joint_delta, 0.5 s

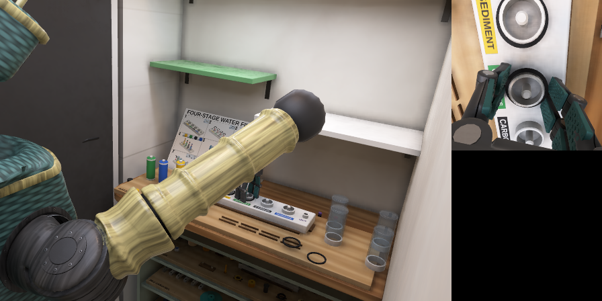R joints 124 30 40 85 -55 -65 -32, 855 -240 890, 0 0 -100, 91 -41 0, 55. Torso joints 522. Base. Camera -314 -626 1479, 87 36 -33, 41 -91 9

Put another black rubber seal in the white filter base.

R504501499504498504502515 B500500500
